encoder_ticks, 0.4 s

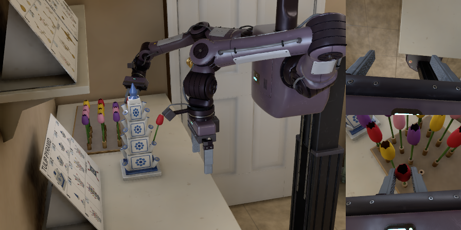R joints 90 68 -119 44 -43 64 -146, 548 -543 146, 42 61 -68, 83 -56 1, 29. L joints -25 130 29 109 -74 33 133, 444 334 298, 0 0 -100, 0 -100 0, 110. Torso joints 771. Base. Camera 703 1285 852, -18 -90 -40, -98 21 -5
3071,2816,697,2551,1563,2779,384,29,1763,3530,2375,3290,1206,2420,3559,110,771,0,0,2048

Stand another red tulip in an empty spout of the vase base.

3193,2830,634,2583,1475,2768,355,26,1764,3529,2374,3291,1205,2419,3558,110,771,0,0,2048
